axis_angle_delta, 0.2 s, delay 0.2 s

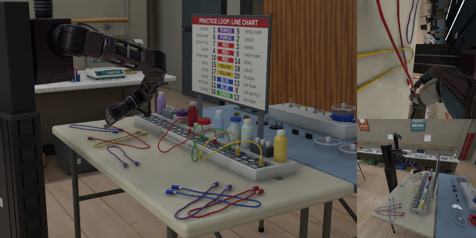R 328 26 53, -29 66 -69, -94 -35 6, 1, tips 12 30 105, 14 49 106, 5 37 54, -8 35 48, -18 35 43. Base. Camera -824 -1566 526, 68 70 -22, 71 -70 0

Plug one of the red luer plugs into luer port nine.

position: 5.1 -4.5 3.4; rotation: -0.28 -0.93 0.22 12.1; gripper: 0.0; thumb: 0.2 1.0 -0.3; index: 0.1 -1.1 -0.4; middle: 0.0 0.1 -0.1; ring: -0.1 0.1 -0.1; little: 0.0 0.0 0.0
base: 0.0 0.0 0.0
